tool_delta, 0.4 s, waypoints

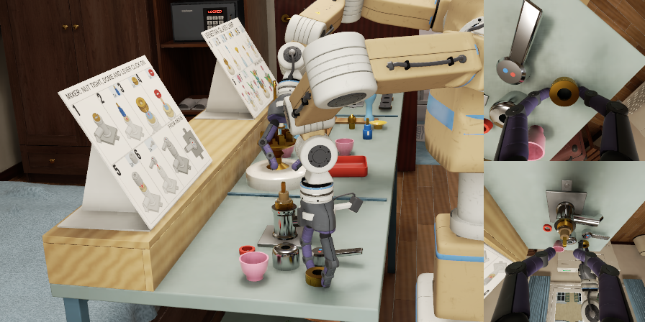R 68 430 1334, -14 82 -56, 97 0 -24, 28, tips 0 -23 146, 0 22 147. L 111 573 1110, 0 100 0, 35 0 -94, 40, tips 0 29 145, 0 -28 146. Base. Camera 589, -2 30 95, 100 5 0

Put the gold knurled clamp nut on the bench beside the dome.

R501501537500500500486t500506500i500492500 L500500493500500500511t500506500i500493500 B500500500
